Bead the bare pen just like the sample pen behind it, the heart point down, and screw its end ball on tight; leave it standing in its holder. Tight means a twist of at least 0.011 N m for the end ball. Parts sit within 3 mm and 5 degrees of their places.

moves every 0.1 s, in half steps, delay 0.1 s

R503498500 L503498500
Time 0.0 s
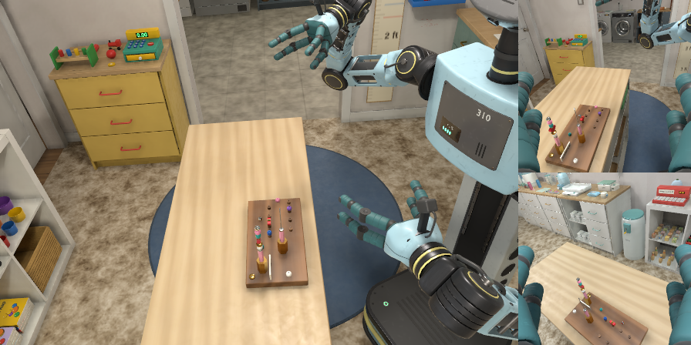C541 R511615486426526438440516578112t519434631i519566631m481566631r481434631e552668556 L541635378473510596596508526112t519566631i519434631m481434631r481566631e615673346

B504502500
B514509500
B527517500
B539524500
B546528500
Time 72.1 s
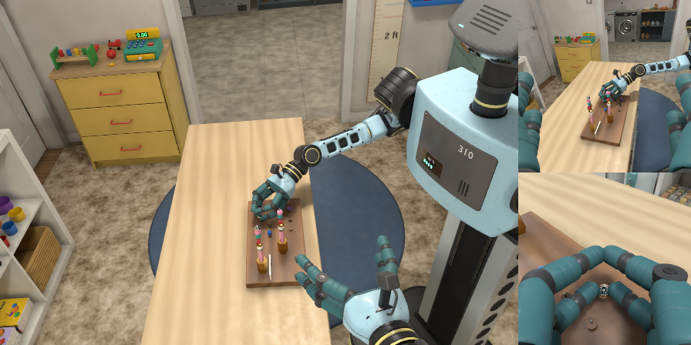C541 R481721460431538438433500575000t519493630i519505631m481511631r481487632e590694523 L520635348473510596596508526112t519566631i519434631m481434631r481566631e594673317

hold
R501472499
R504448496500498500500
R509430489500488500500
R513430479500474500500
R518432469500462500500
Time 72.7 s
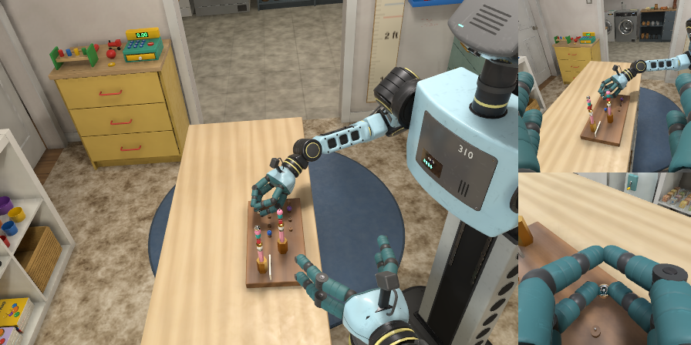C541 R482713459433538436431500572000t519493630i519505631m481511631r481487632e588693526 L521635348473510596596508526112t519566631i519434631m481434631r481566631e594673317

R519434465499456501500r500510497
R524434461497454500500
R525432460497452500500
R525432460500452500500
R525432460499452501500r500510496
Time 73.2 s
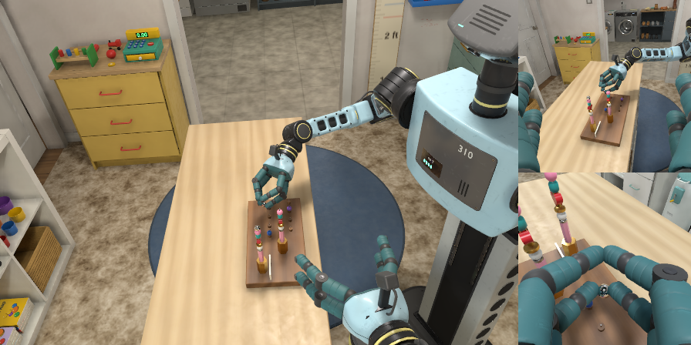C541 R487699450457538418412500547000t519493630i519505631m481511631r481487632e576687533 L520635348473510596596508526112t519566631i519434631m481434631r481566631e594673317

R525432460499452501500
R524432458499452501500
R524434458500452500500
R522436457499452499500
R521444452499452499500
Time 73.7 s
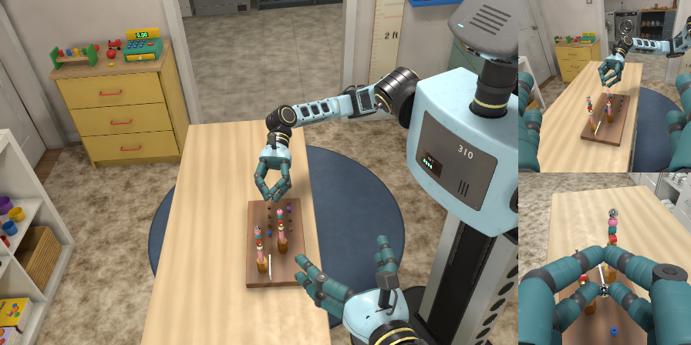C541 R492685441488538408401500513000t519493630i519505631m481511631r481487632e558682534 L520635348473510596596508526112t519566631i519434631m481434631r481566631e594673317

R520458448497454500500
R514486454499464501500
R511510465499476501500
R506518480500488500500
hold
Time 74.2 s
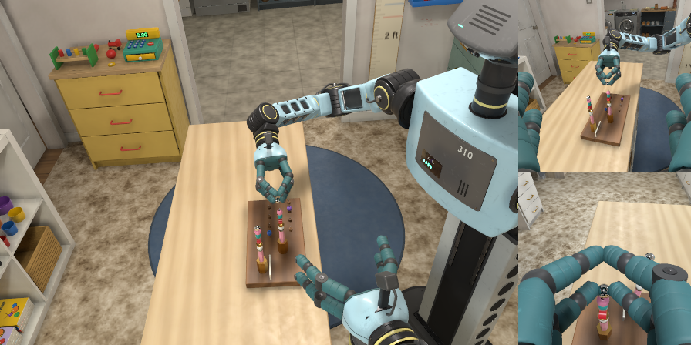C541 R496680432512537408401500487000t519493630i519505631m481511631r481487632e546679530 L520635348473510596596508526112t519566631i519434631m481434631r481566631e595673317

hold
hold
hold
R503502500
R504506499500500503500
R504510499
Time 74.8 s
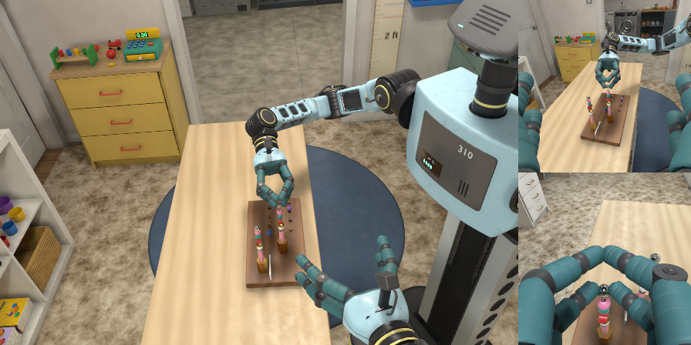C541 R496682431514537408401500485000t519493630i519505631m481511631r481487632e545680529 L520635348473510596596508526112t519566631i519434631m481434631r481566631e595673317

R503512500
R503514500
hold
hold
hold
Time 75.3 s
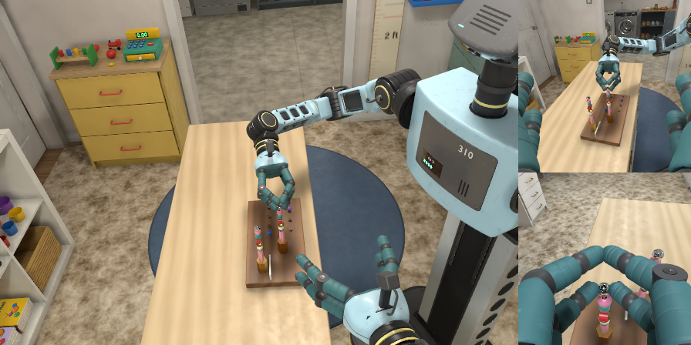C541 R497684431514538408401499485000t519493630i519505631m481511631r481487632e546681529 L521635348473510596596508526112t519566631i519434631m481434631r481566631e595673317

hold
hold
hold
Rt500500499i500498498m500495497r500506497
Rt500494500i500506500m500502499r500500498
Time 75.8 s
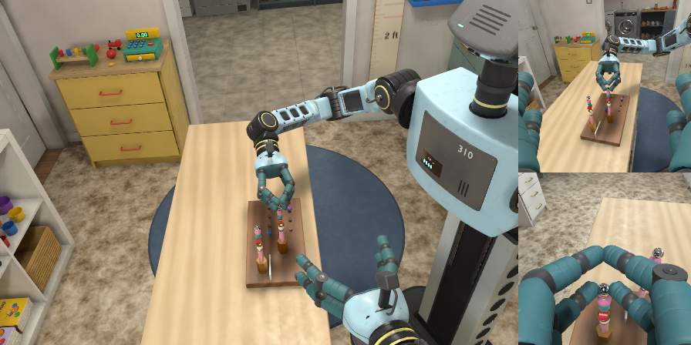C541 R496684431514538408401499485000t519493630i519505631m481511631r481487632e546681529 L520635348473510596596508526112t519566631i519434631m481434631r481566631e594673317

Rt500489501i500513501m500507500r500495499
Rt500489501i500513501m500508500r500494499
Rr500494500
Rt500497500m500503500r500497500
hold
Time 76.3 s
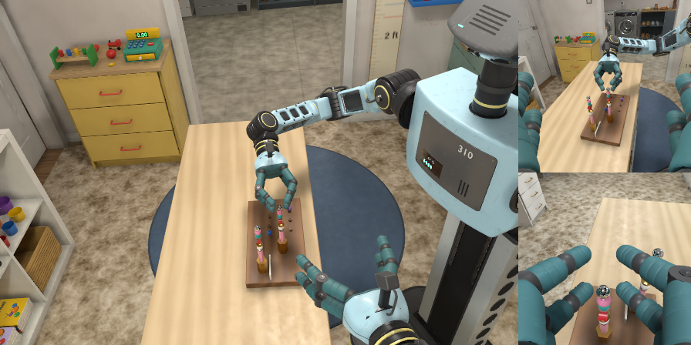C541 R496684431514538408401499485021t519481631i519518631m481519631r481481631e546681529 L520635348473510596596508526112t519566631i519434631m481434631r481566631e595673317

R503500500501496501500
R503500497513468505500
R503500494528434509500e397488429
R502498493539406518500
R504498490545392527500
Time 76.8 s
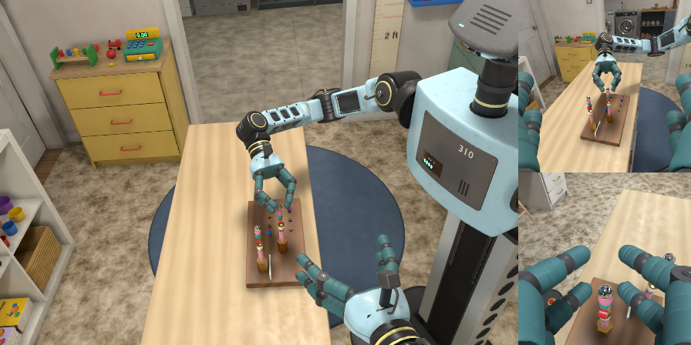C541 R497685430538549421410498456022t519481631i519519631m481519631r481481631e533680520 L520635349473510596596508526112t519566631i519434631m481434631r481566631e594673317

R509496492542384535500e374434374
R514494495537382542500e395406393
R514496500529384547500e417390416
R513496505520384553500e441392435
R511500509510386554500e459400454
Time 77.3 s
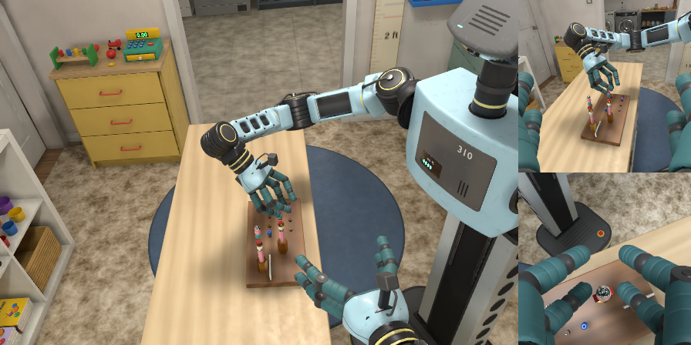C541 R500686430560578484476498403022t519481631i519519631m481519631r481481631e512662498 L520635348473510596596508526112t519566631i519434631m481434631r481566631e595673317

R510500510501386557500e475406477
R508502514493386554500e487410498
R505502517483384552500e499406520 Le497498500
R504506518473384545500e509428538
R499506520466384540500e518462557
